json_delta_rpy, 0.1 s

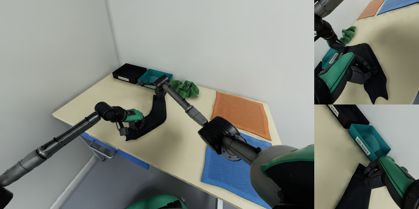R 674 -191 824, 1 -1 -100, 95 -30 1, 5, tips 15 39 123, 21 58 126, 3 60 125, -14 62 123, -29 65 110. L 467 -23 825, 3 -1 -100, -38 92 -2, 7, tips 15 -39 123, 21 -60 126, 4 -62 126, -13 -63 123, -30 -64 110. Base. Head -15 40. Camera 122 -22 1331, 68 -20 -71, -26 -97 2

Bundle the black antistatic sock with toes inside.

{"right": {"position": {"x": 0.4, "y": -0.2, "z": -0.2}, "grip": 0.46, "thumb": {"thumb_x": 0.7, "thumb_y": -1.4, "thumb_z": 0.5}, "index": {"index_x": 0.1, "index_y": 1.5, "index_z": -1.1}, "middle": {"middle_x": -0.4, "middle_y": 1.2, "middle_z": 0.1}, "little": {"little_x": -0.5, "little_y": -1.4, "little_z": -0.1}}, "left": {"position": {"x": -1.0, "y": 0.9, "z": 0.3}, "grip": 0.46, "index": {"index_x": -0.4, "index_y": -2.3, "index_z": -1.3}, "ring": {"ring_x": 1.1, "ring_y": 0.1, "ring_z": -0.3}}}
